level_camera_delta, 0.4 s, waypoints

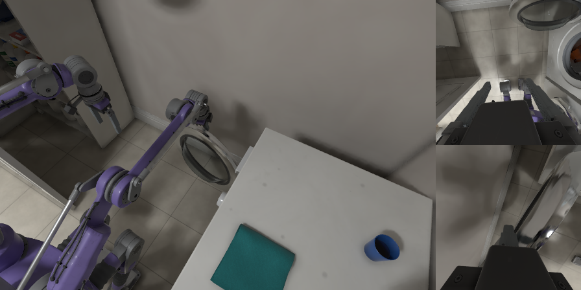R -23 893 709, 15 96 22, -25 25 -93, 0. L -372 696 558, 0 100 0, 87 0 -49, 80. Camera 1527, 3 82 57, 100 -3 0

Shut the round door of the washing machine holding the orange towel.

R425500391449498509500
